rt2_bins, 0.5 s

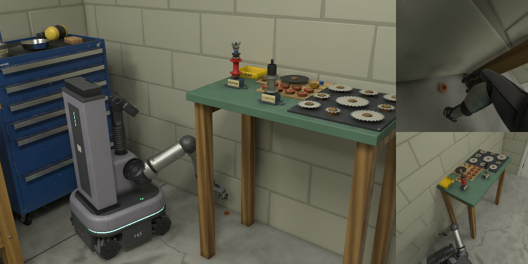R 518 -229 105, 5 5 -100, 71 -70 0, 45, tips 13 -1 103, 13 77 103, 5 37 63, -8 34 56. Base. Camera -811 -1860 1390, 55 75 -38, 80 -60 -3

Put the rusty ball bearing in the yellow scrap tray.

0 128 128 128 128 128 128 161 128 134 123 128 122 125 128 128 127 127 128 128 128 128 128
